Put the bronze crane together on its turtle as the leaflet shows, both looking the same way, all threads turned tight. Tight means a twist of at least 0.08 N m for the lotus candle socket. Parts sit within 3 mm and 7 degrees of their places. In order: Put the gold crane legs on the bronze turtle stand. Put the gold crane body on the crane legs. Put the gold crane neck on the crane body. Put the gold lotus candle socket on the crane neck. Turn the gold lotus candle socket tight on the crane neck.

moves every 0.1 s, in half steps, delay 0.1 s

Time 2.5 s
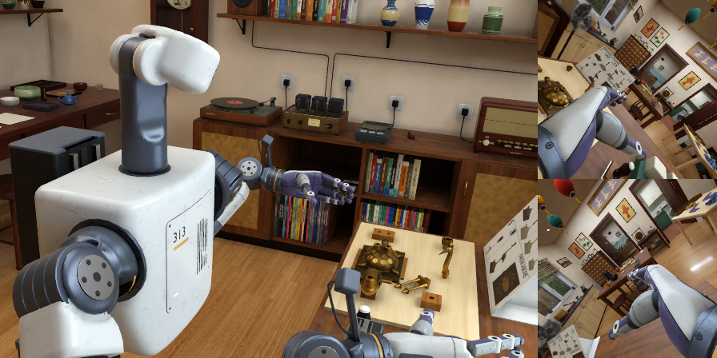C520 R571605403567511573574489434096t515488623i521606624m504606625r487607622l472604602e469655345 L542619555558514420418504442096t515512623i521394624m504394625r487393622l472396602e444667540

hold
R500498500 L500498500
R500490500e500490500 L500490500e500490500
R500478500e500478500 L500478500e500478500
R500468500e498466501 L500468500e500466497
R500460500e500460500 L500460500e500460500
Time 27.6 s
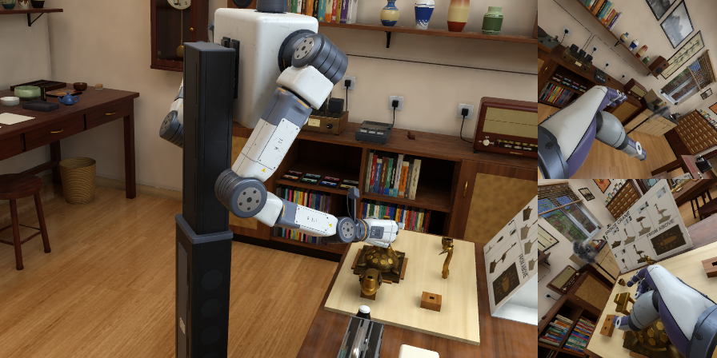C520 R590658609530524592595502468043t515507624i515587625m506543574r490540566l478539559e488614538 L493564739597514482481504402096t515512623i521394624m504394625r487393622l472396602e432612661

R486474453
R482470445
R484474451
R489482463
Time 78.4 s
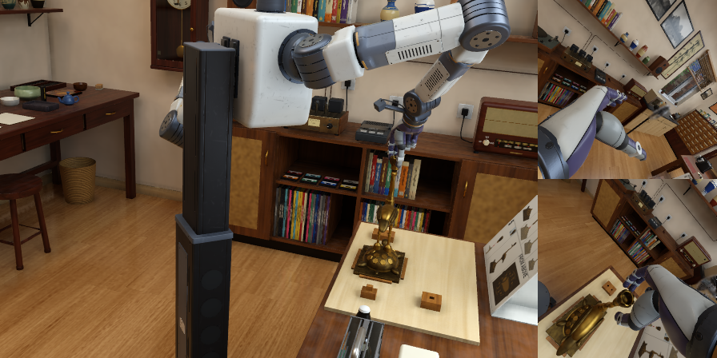C520 R594614621499600500499500600050t515514624i524579625m506579625r490540566l478539560e605512534 L492564740597514482481504402096t515512623i521394624m504394625r487393622l472396602e432612661

R502500500500474500500
R498500502500474500500
R498500500500472500500
R500500498502472500500e504564468
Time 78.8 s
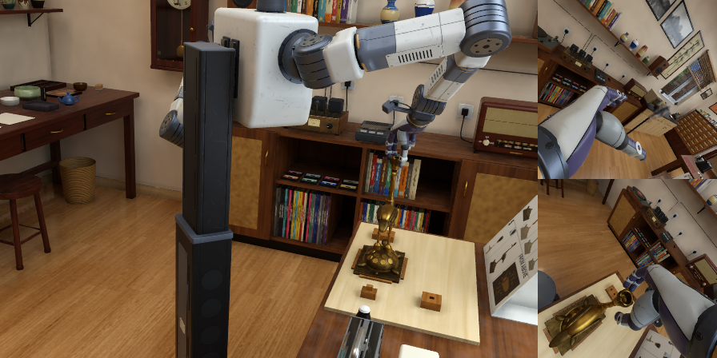C520 R594614621499600500480499598050t515514624i524579625m506579625r490540566l478539560e605517532 L492564739597514482481504402096t515512623i521394624m504394625r487393622l472396602e432612661

R500500498502464500500e504572472
R500502500500442500500e507592483
R500502500500420500500
R502500500502404500500
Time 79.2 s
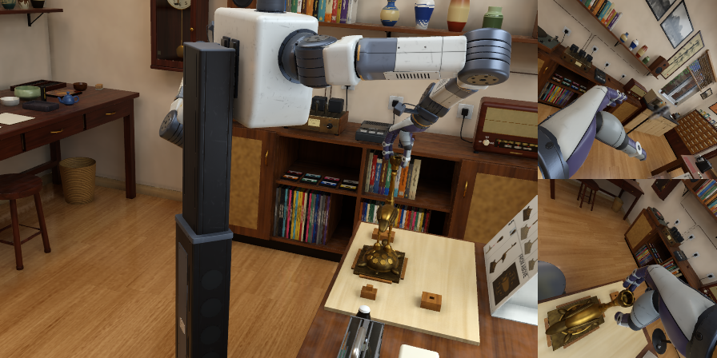C520 R594614620499600500453499588050t515514624i524579625m506579625r490540566l478539560e607533526 L492564739597514482481504402096t515512623i521394624m504394625r487393622l472396602e432612661

R502498502502394500500
R500500502502390498500e523518592
R498500502502386498500
R500500502500388498500e514500605
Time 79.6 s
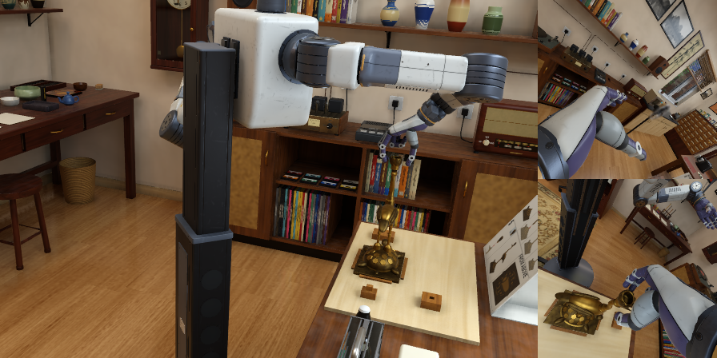C520 R594614620498600501406498534050t515514624i524579625m506579625r490540566l478539560e611541539 L493564739597514482481504402096t515512623i521394624m504394625r487393622l472396602e432612661

R500500502500388498500
R502500500500388498500e501482596 L500500500
R500502500500388498500e497476592
R502500500500388496500
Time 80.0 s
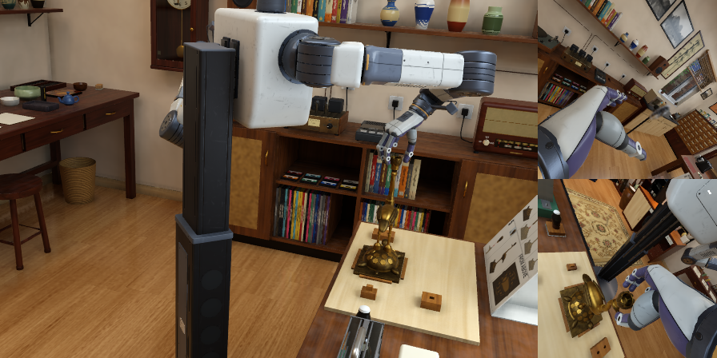C520 R594614621497600502411498455050t515514624i524579625m506579625r490540566l478539560e613541558 L493564739597514482481504402096t515512623i521394624m504394625r487393622l472396602e432612661

R500500500500388496500e491478568
R502502500500402496500
R502500500500420496500
R502500500500452498500
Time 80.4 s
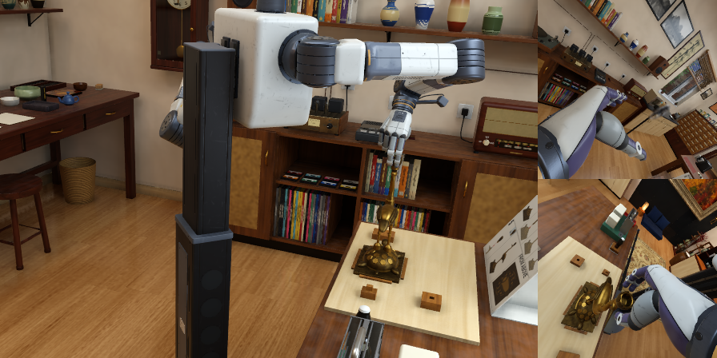C520 R594614621498600501468500405050t515514624i524579625m506579625r490540566l478539560e611537572 L493564739597514482481504402096t515512623i521394624m504394625r487393622l472396602e432612661

hold
hold
hold
R500500502500502498500t500504500i500497500m500497500
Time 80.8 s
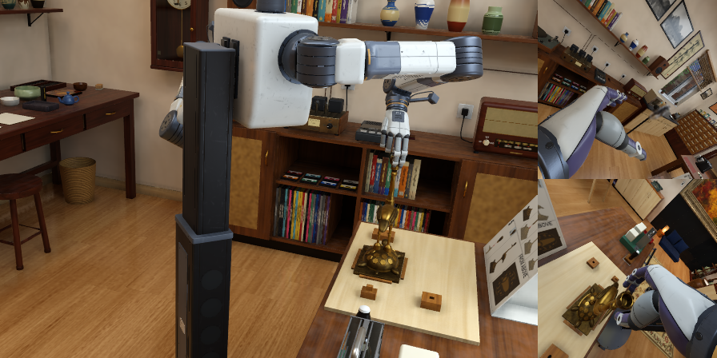C520 R594614621498600500488500401050t515514624i524579625m506579625r490540566l478539560e611536574 L493564739597514482481504402096t515512623i521394624m504394625r487393622l472396602e432612661

R498502502498504496500t500513500i500488500m500488500
R498502502498506496500e497492508
R500502500500508498500t500507500i500492500m500493500 Le500500500
R502500500500506500500t501508498i499497499m500497499r500500499l500500499
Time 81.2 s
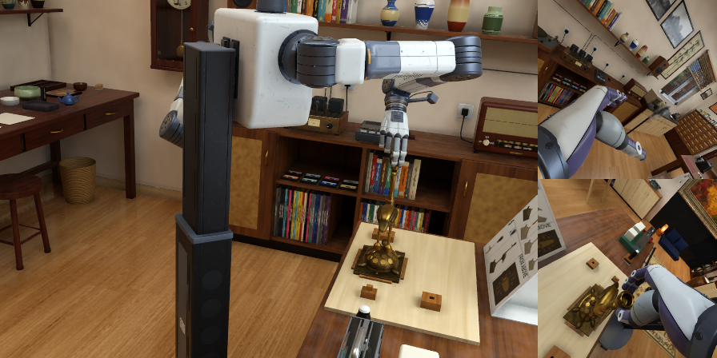C520 R594614621500600500486500401031t515524624i524570625m506570625r490540566l478539560e611536575 L493564739597514482481504402096t515512623i521394624m504394625r487393622l472396602e432613661

R500500500500506502500t503522493i498492497m500492496r500500497l501500497
R498500498500510500500t504535485i498484495m499485493
R500500498500516500500t504535484i498482494m499483492r500500497
R498498498500522500500t504536484i498480494m499480492r500500497l501501497
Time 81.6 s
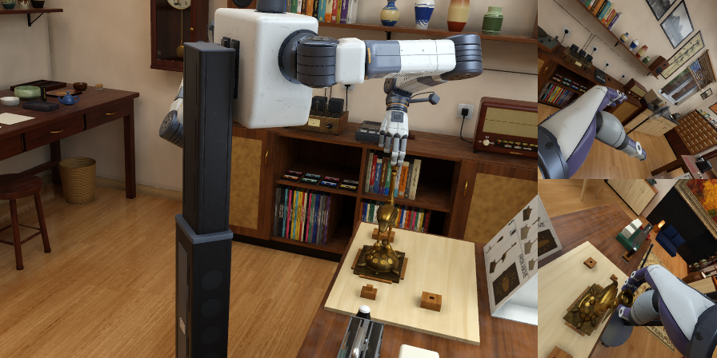C520 R594614621500600500480500402023t515529623i523567624m506568624r490540564l479539558e611536574 L493564739597514482481504402096t515512623i521394624m504394625r487393622l472396602e432612661

R498498498500534500500
R498500498500564500500t504533486i497482494m500481493r500500497
R500500498500592500500t504529489i497486496m500485495r500500497l500500498e508514450
R500500498502606500500t503523492i498489497m500489496l500500498
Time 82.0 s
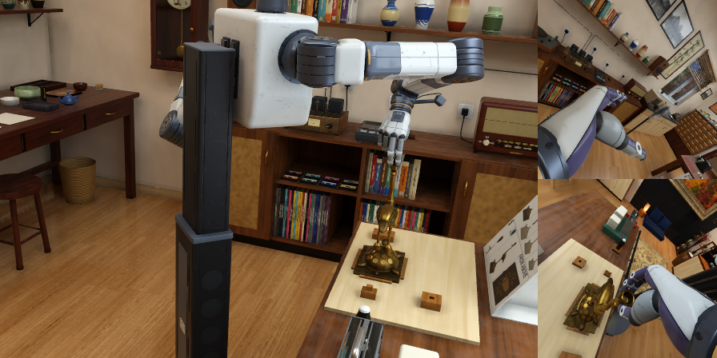C520 R594614621500600500454500411022t514529623i524566625m506567625r490540561l479540555e611538571 L493564740597514482481504402096t515512623i521394624m504394625r487393622l472396602e432612661

R502500498502610500500t503518494i498491497m499491496r500501497l500500498e508512424
R500500498500608500500t502515496i499493498m499492497l500501498
R500500498500608500500t502512497i499494499m499493498e499502412 Le504498494
R498500500502608500500t502512497r499501499
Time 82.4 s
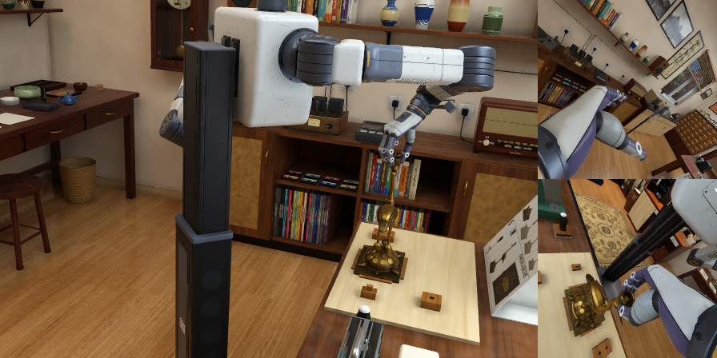C520 R594614620501600499405500469023t514528624i524566625m506567625r490541557l479540552e613540556 L493564739597514482481504402096t515512623i521394624m504394625r487393622l472396602e433612661

R500500500502610500500t502514496l500501499e488492399 Le500504502
R500500498502610500500t502516496i498493498m500492497r499501499
R500500498502610500500r500502499e477480410
R498500498502598500500t503518495i499491498m500490497
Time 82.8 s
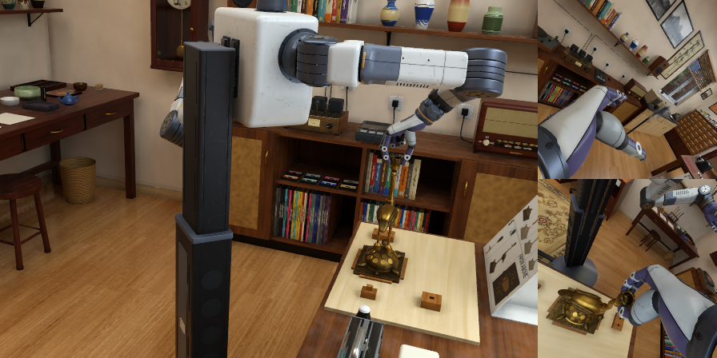C520 R594614620500600499411501546024t514528624i524566625m506567625r490542556l478542551e610539537 L493564739597514482481504402096t515512623i521394624m504394625r487393622l472396602e433612661

R498500500500588500500t503519495
R500500500500576498500e486450475
R500500500502562498500t502518495e490440495
R500500500502548498500t502515496i498492498m500492497
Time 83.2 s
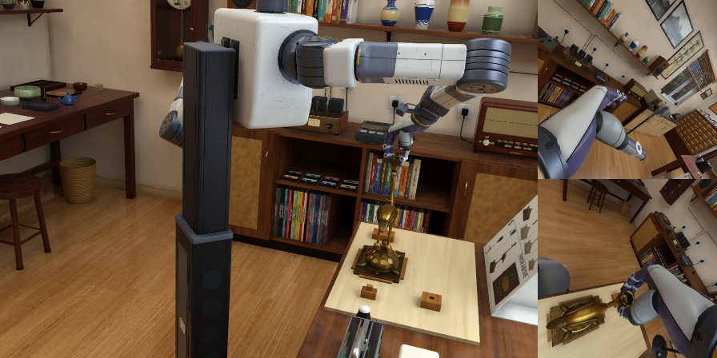C520 R594614620500600499458501591023t515528624i524566625m506567625r490543556l478542551e606532526 L492564739597514482481504402096t515512623i521394624m504394625r487393622l472396602e432612661

R498500500500542500500t501513497i498493498m500493498e496444522
R498500498500540500500t501511497i499494498m500494498
R496500498500542502500t501510497i499495498
R498502500500552502500
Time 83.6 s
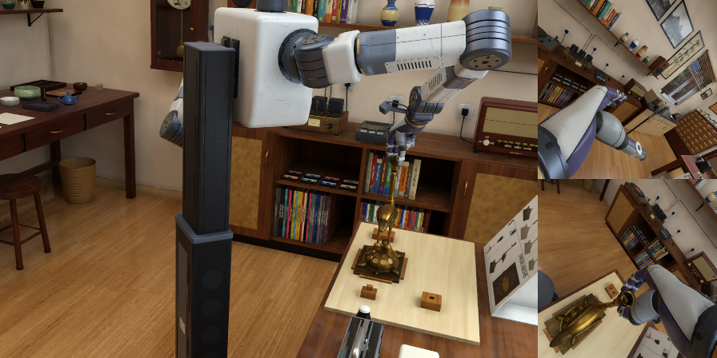C520 R594614620500600500489500599024t514527624i524566625m506567625r490543556l478542551e605521528 L493564739597514482481504402096t515512623i521394624m504394625r487393622l472396602e433612661

R502502498498564500500
R504500498500572498500t502515496i499493498m500493497e501568486
R502500500500586498500t503521494i499491498m500490497
R500500502500600500500t503522493i498490497m500490496e523554546
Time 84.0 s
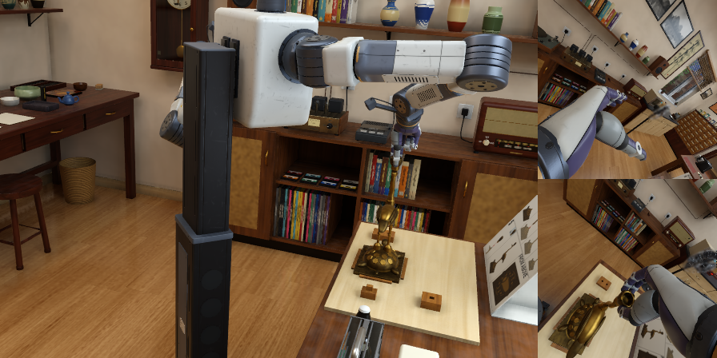C520 R594614620500600500531500595024t514527624i524566625m506566625r490543556l478542551e605534523 L493564739597514482481504402096t515512623i521394624m504394625r487393622l472396602e432612661

R500500502500608500500e530540580
R502500502500610500500t502520494
R500500502498610500500
R500500500496610500500t502519495i499491498m499490497e515546617
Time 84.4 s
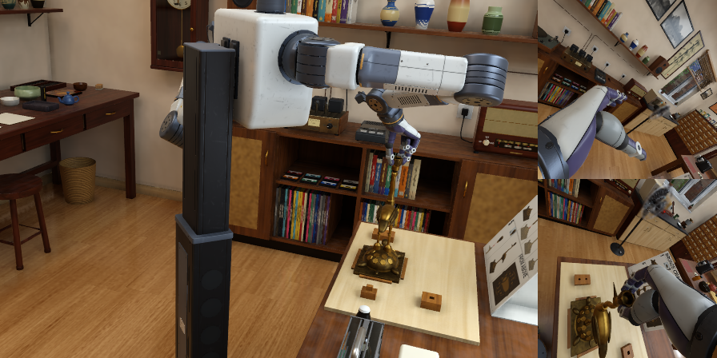C520 R594614620499600501587500549023t514528624i523566625m506567625r490543556l478542551e610543536 L493564739597514482481504402096t515512623i521394624m504394625r487393622l472396602e432613661

R498500500496610500500t502518495m500491497e509516619
R498500500496608500500t502517495i499492498e503478617
R498500500496594500500t502515496m500492497e498452600
R498500500496574500500t502514496i499493498e497450572
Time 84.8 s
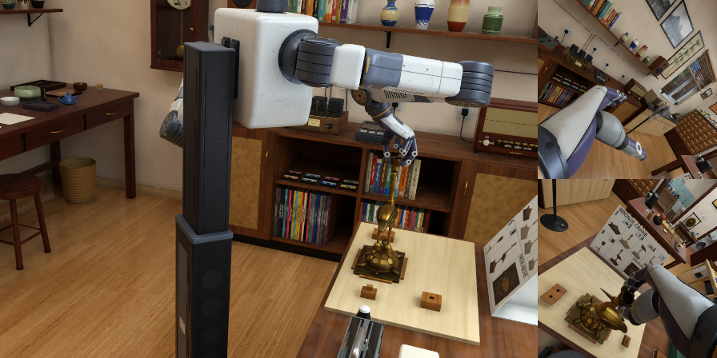C520 R594614620500600501596501472023t514528624i524566625m506567625r490543556l478542551e612547559 L493564739597514482481504402096t515512623i521394624m504394625r487393622l472396602e432613661

R500500500498544500500t502513497i499494499m499493498e495464542
Rt502512497
R500498498500504502500m500494498
Rt501511497i499495498
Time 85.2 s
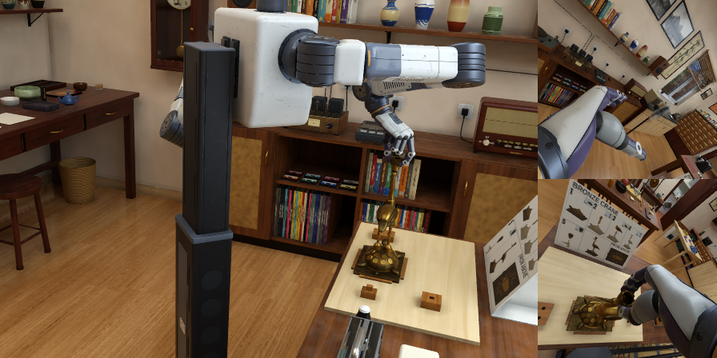C520 R594614621500600500581500441024t515527624i524566625m506567625r490543556l478542551e612539569 L493564740597514482481504402096t515512623i521394624m504394625r487393622l472396602e433612661

Rt501510497m500495498
R500500500t501508499i499496499m500496499
R498500500500498500500t500503499i500499500m500498499
R498500500500494500500t500499500i500501500m500501500e498486506
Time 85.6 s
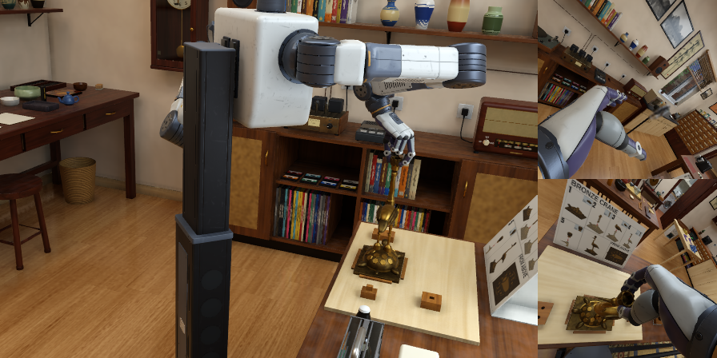C520 R594614620500600500580501440024t515527624i524566625m506567625r490543556l478542551e612540569 L493564739597514482481504402096t515512623i521394624m504394625r487393622l472396602e432612661

R500500500500492500500t500497500i500503500m500503500e497476508
R500500500500492500500t500496500i500505500m500505500e498478506
R500500500500486500500t500487500i500514500m500513500r500499502l500499501e498484502
R500500498500476500500t500489500i500511500m500510500r500498506l501498505
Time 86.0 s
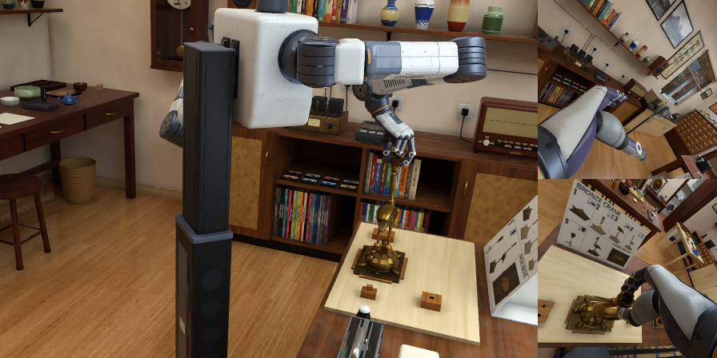C520 R594614621500600500583500444030t515524624i524569625m506570625r490543556l478542551e612536570 L493564739597514482481504402096t515512623i521394624m504394625r487393622l472396602e432612661

R502498498500446500500t500493500r500498504l500499504
R500500500500412500500r500497504l500499503
R500500500500392500500r500498504l501498503
R500500498500388500500i500499500l501498503e499464404
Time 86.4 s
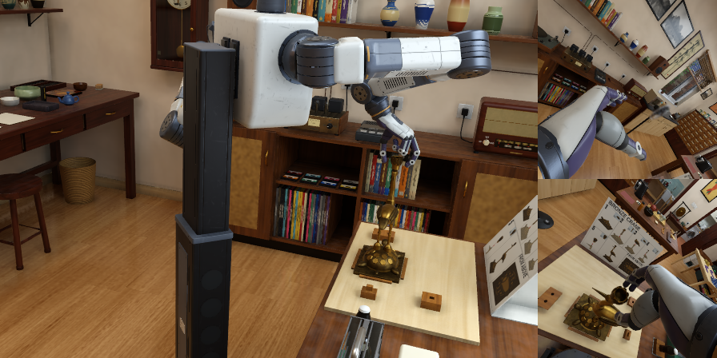C520 R594614621500600500598500479050t515514624i524580625m506579625r490541561l478540555e612532564 L493564740597514482481504402096t515512623i521394624m504394625r487393622l472396602e432613661

R498500498502388500500e493478383
R498500500502390500500r500501502e486502367
R500500500502388500500l500501501
R502500498502390500500
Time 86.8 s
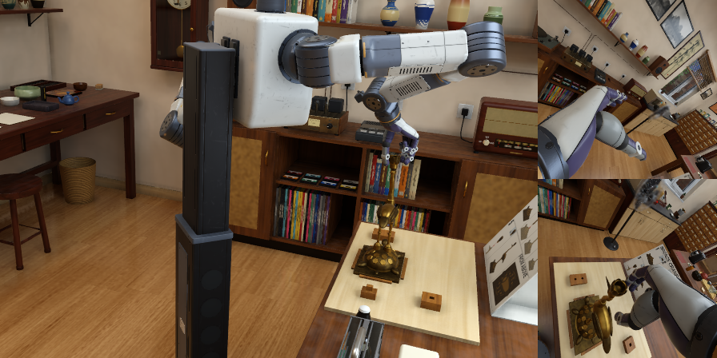C520 R594614621500600499583501556050t515514624i524579625m506579625r490539564l479538558e610528542 L493564739597514482481504402096t515512623i521394624m504394625r487393622l472396602e432612661

R500498500502400500500l500501501e476448452
R498498502502412502500r500500501l500500501
R500498502500422502500e488420531
R502498502502444502500i499500500e492450527
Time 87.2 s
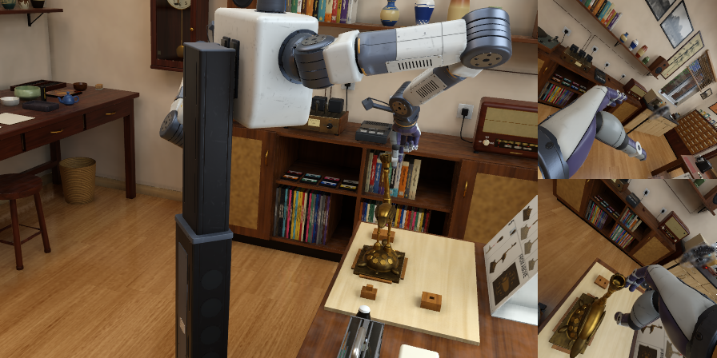C520 R593614620500600499524501597050t515514624i524579625m506579625r490540566l479539559e606519531 L493564739597514482481504402096t515512623i521394624m504394625r487393622l472396602e432612661

R504498500502464500500e495480514
R502500498500474500500e500498504
R500500498500474500500e502504502
R500500500500472500500
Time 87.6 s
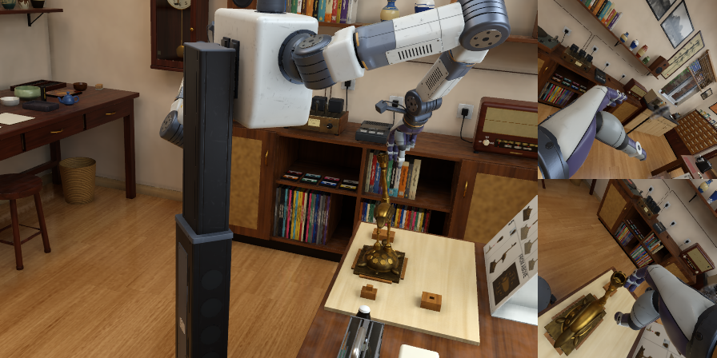C520 R594614620500600500492500600050t515514624i523580625m506579625r490540566l478539559e605512535 L493564740597514482481504402096t515512623i521394624m504394625r487393622l472396602e432613661

R500502502500472500500i501499500
R498500502500472500500
R498500498500472500500e505566462
R500500498500454500500e506586468
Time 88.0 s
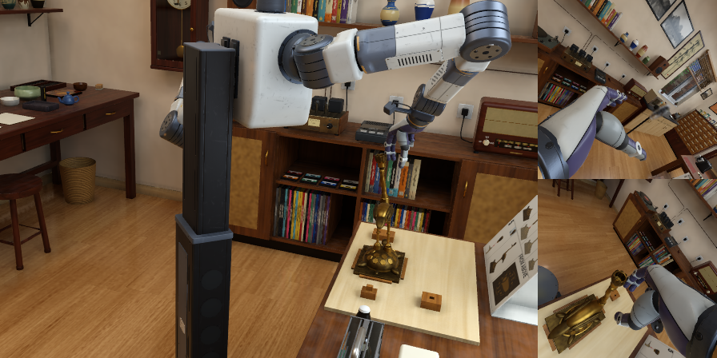C520 R594614621500600500473500596050t515514624i523579625m506579625r490540566l478539559e606519531 L493564740597514482481504402096t515512623i521394624m504394625r487393622l472396602e432612661

R500502498500432500500
R498502498500414500500
R498502500500400500500
R498502502500390500500i501501500e524532580
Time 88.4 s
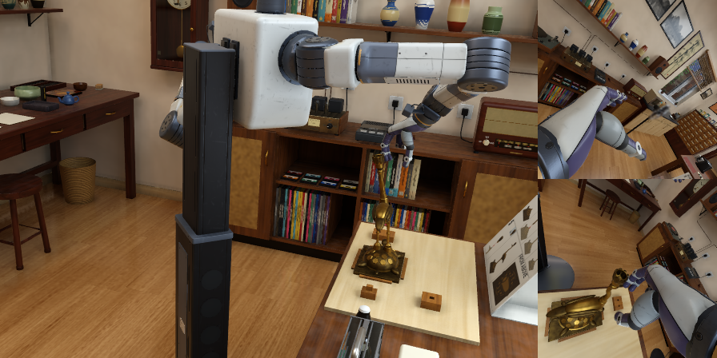C520 R594614620500600500435500576050t515514624i523579625m506579625r490540566l478539559e608535529 L493564739597514482481504402096t515512623i521394624m504394625r487393622l472396602e432613662

R498502502500388500500
R498502502498386500500e516504602
R498502500498388498500
R500500502498386498500e504490601
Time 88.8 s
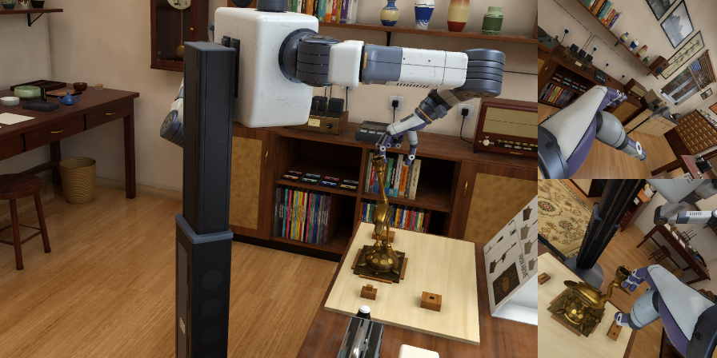C520 R594614620499600501400499507050t515514624i524579625m506579625r490540566l478539559e612540546 L493564739597514482481504402096t515512623i521394624m504394625r487393622l472396602e433612661

R502500502498386498500
R502502500498388498500i500501501e493472588
R500502498500388498500
R502500498500394498500i499500500m501501500e489476561
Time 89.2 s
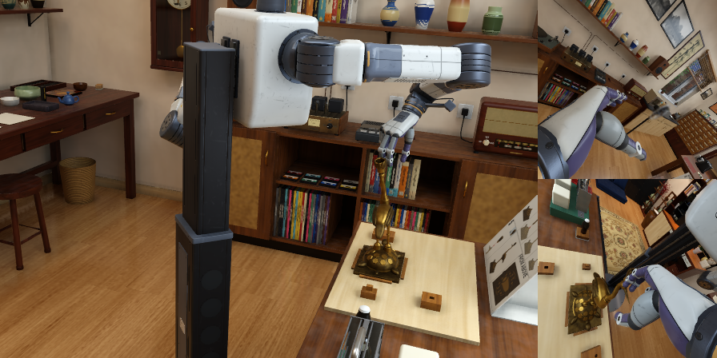C520 R593614621499600500427500432050t515514624i524580625m506578625r490540566l478539559e612538565 L493564740597514482481504402096t515512623i521394624m504394625r487393622l472396602e432612661

R500500498500410498500m501502500
R500498500500432498500
R500500500500466498500
R500500500498488498500
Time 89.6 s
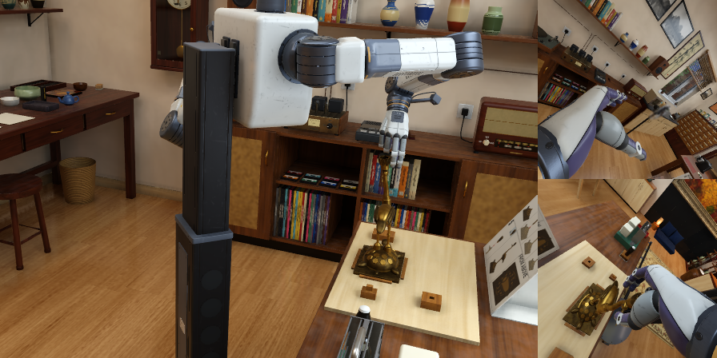C520 R594614620499600500483500401050t515514624i523580626m507579625r490540566l478539559e611534574 L493564739597514482481504402096t515512623i521394624m504394625r487393622l472396602e432612661

hold
hold
hold
Rt501489500i500510500m500510500
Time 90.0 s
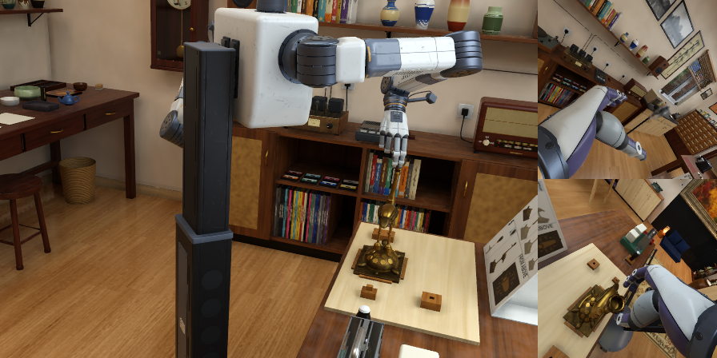C520 R594614620500600500489500401051t515514624i523580625m507580625r490540566l478539559e610534575 L493564739597514482481504402096t515512623i521394624m504394625r487393622l472396602e432612661

Rt501488500
Rt500491500
Rt500498500
R500498500
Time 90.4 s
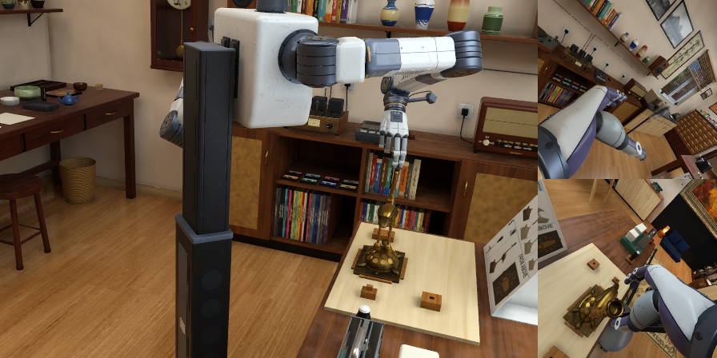C520 R594614620500600500489500401071t515503625i523589626m507589625r490540566l478539559e610534575 L493564739597514482481504402096t515512623i521394624m504394625r487393622l472396602e432612661

R500494500
R500488500
R500480500
R500474500
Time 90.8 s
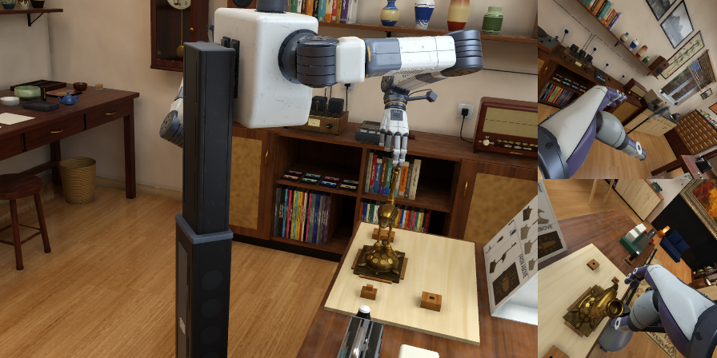C520 R594612620500600500489500401070t515504625i523589625m507589625r490540566l478539559e610533575 L493564739597514482481504402096t515512623i521394624m504394625r487393622l472396602e432612661

R500470500e498478496
R500470500e498478494
R500472500e498480494
R500476500
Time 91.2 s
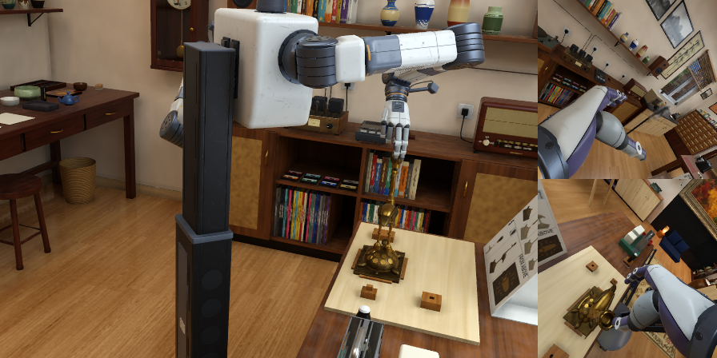C520 R594606620501600500488500401070t515504625i523589625m507589625r490540566l478539559e610529574 L493564739597514482481504402096t515512623i521394624m504394625r487393622l472396602e432613661

R500482500
R500490500
R500496500
hold
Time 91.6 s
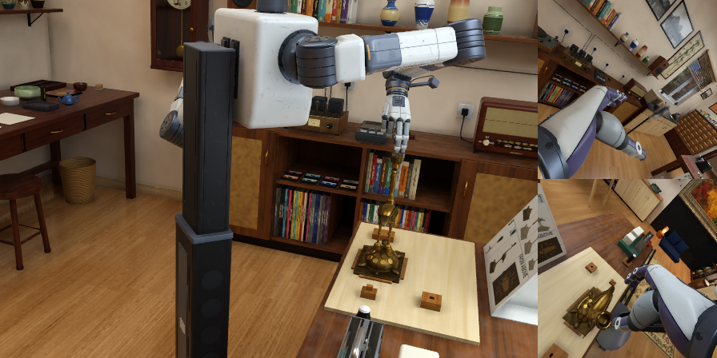C520 R594603620500600500488500401070t515504625i523589625m507589625r490540566l478539559e610527573 L493564739597514482481504402096t515512623i521394624m504394625r487393622l472396602e432613661

hold
hold
R503504508498500502500t500504500i500496500m500495500
R507506519492500503500
R509512535486500505500t500504500i500496500m500495500
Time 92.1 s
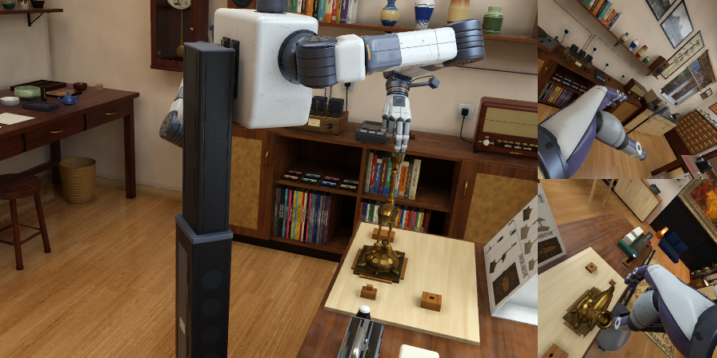C520 R594603621500600499488498401067t515506625i523588625m507587625r490540566l478539559e610527574 L493564739597514482481504402096t515512623i521394624m504394625r487393622l472396602e432613661

R513516547480500504500t500504500i500495500m500495500
R513520547480500504500t500504500
R509520539484500503500i500496500m500497500
R506522523490500501500t500499500i501500500m500499500
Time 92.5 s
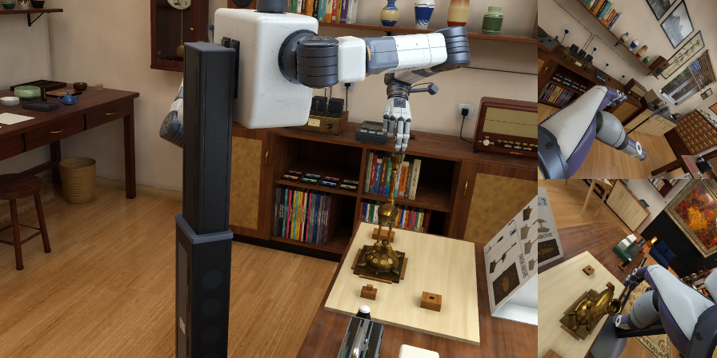C520 R596606630496599485489485402056t515510625i523582625m507582625r490540566l478539559e607532587 L493564740597514482481504402096t515512623i521394624m504394625r487393622l472396602e432613661

R503522508494500500500t500507499i500496499m500496499r500500499l500500499e490512523
R500522498t500502500i500499500m500499500r500501500l501500500
R500522496t500508500i500495500m500496500r500500499l501501499
R500524496t500499500i500501500m500502500r500500501l500500501
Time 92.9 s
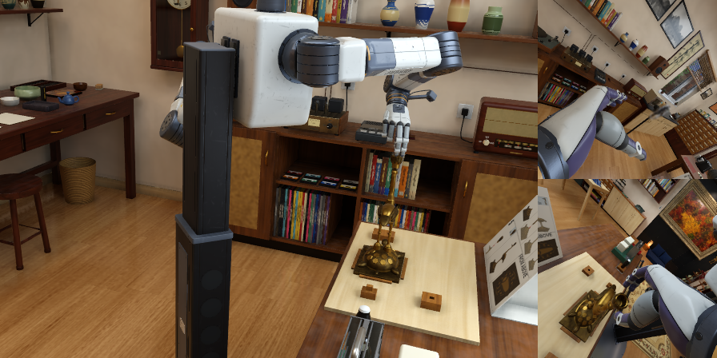C520 R597611631496598481488481403050t515514624i523580625m507579625r490540566l479539559e604536593 L493564739597514482481504402096t515512623i521394624m504394625r487393622l472396602e432612661

R500522496i500501500m500501500
R498516496l500500501
R498510498
hold
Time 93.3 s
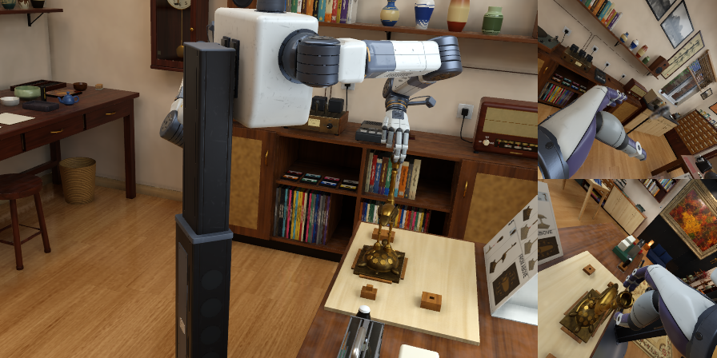C520 R597615630496598481488481403051t515514624i524580625m507580625r490540567l479539560e605539593 L493564739597514482481504402096t515512623i521394624m504394625r487393622l472396602e433612661

R500502500r500500499
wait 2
Rt500512500i500488500m500489500
hold
Rt500512500i500488500m500488500
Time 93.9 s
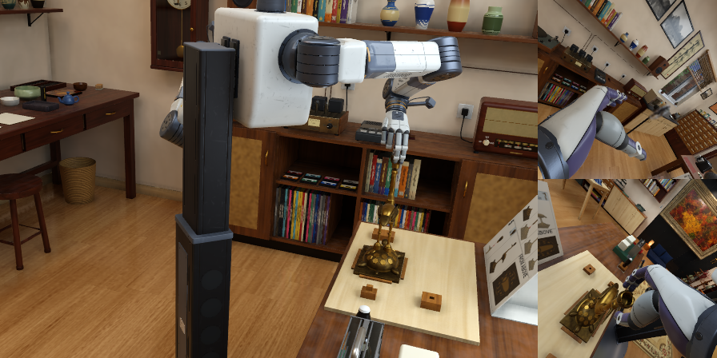C520 R597615630496598481488481403041t515518624i524575626m507575625r490540566l479539560e605539593 L493564739597514482481504402096t515512623i521394624m504394625r487393622l472396602e433612661

Rt500503500m500495500
Rt500502500i500496500m500496500
Rt500506499i500497499m499497499
Rt502522493i499490497m499490496r500501498l500500498
Rt504535486i498484494m499484493r500500497
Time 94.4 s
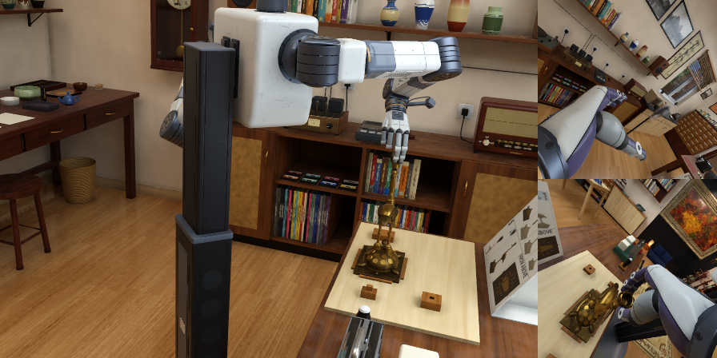C520 R597615630496598481488481403027t515525624i524566625m507567625r490540566l479539560e605539593 L493564739597514482481504402096t515512623i521394624m504394625r487393622l472396602e433612661

Rt504532487l501500497
Rt503530489i497483495r500500497
Rt502528490i497485495m500485494r500500497l501501497
Rt502524491i498486496m500487495
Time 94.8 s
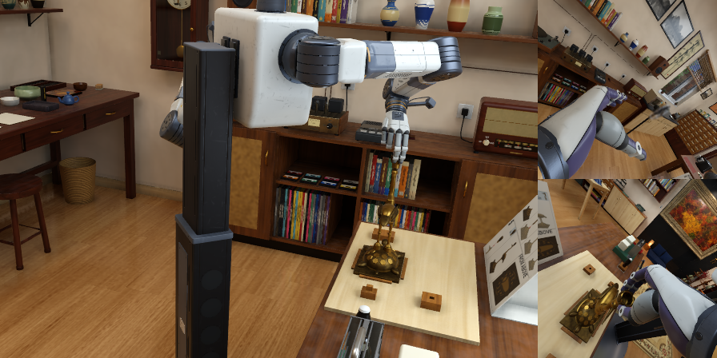C520 R597616630496598481488481403023t515528624i524565625m506566625r490540562l479539557e605539593 L493564739597514482481504402096t515512623i521394624m504394625r487393622l472396602e433612661

Rt502520493i499489497m500489496r500500497l500500498
R500498498t501515496i499492498m500492498l500500498
R498498496502498500500t501513497i499493498m500493498r500500497l500500498
R497498492504500500500t501511497i499494498m500494498l500501498
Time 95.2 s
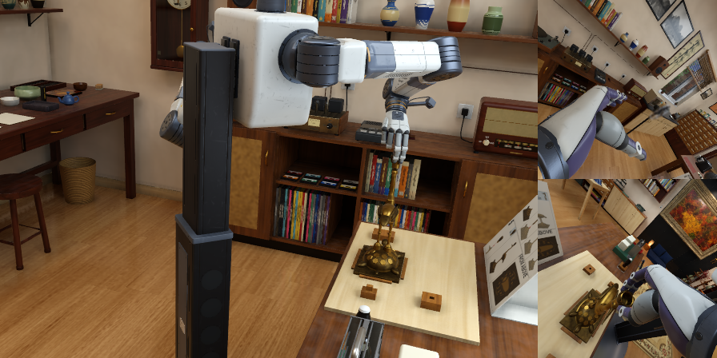C520 R597615630496598481489481403024t515527624i524565625m506566625r491540559l479540554e605539593 L493564739597514482481504402096t515512623i521394624m504394625r487393622l472396602e433612661

R497498488506500498500t501511498r499501498l500501498
R497496486508500499500t501511498i499495499
R495496486508500499500t501515496i498493498m499492497l500501499
R495496486508500499500t501517495i498492498r500502499
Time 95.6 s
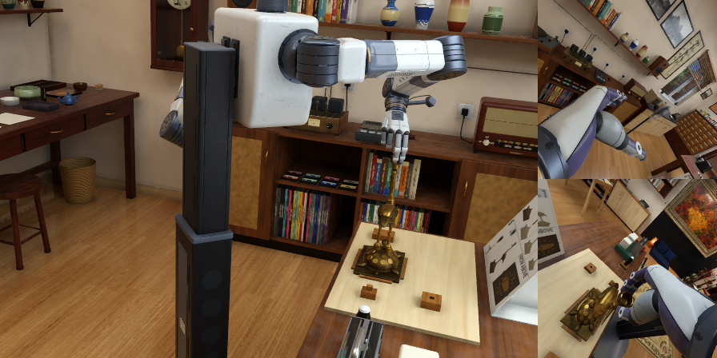C520 R596615628497599486489486402024t515526624i524565625m507566625r490541557l479541552e606538589 L493564739597514482481504402096t515512623i521394624m504394625r487393622l472396602e433612661

R495498486508500499500t501516495
R495498486506500498500t501515496m500492497
R495498486506500498500e505486480
R497496486506500498500t502517496i499491498m500491497
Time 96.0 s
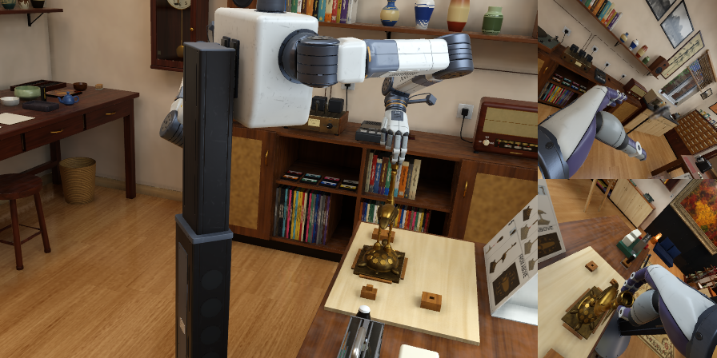C520 R595614625498600491489491401024t515527624i524565625m506566625r490543556l478542551e608536584 L493564739597514482481504402096t515512623i521394624m504394625r487393622l472396602e433612661

R497496486508500499500
R495498486508500499500
R495498486506500498500t501516496i499492498m500492497
R497496486506500498500t501513496i499493498m500493497
